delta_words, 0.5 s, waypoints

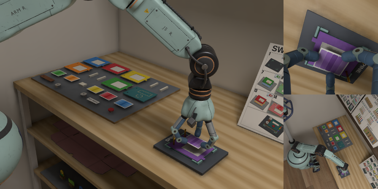R 167 537 776, 1 100 -1, -64 1 77, 46, tips 0 -32 134, 27 14 133, -27 14 133. Base. Camera 580, 1 44 90, 100 -2 0

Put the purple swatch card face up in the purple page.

R down 18 tipaway 0 close 14t500501500i496499498m504499498 B500500500
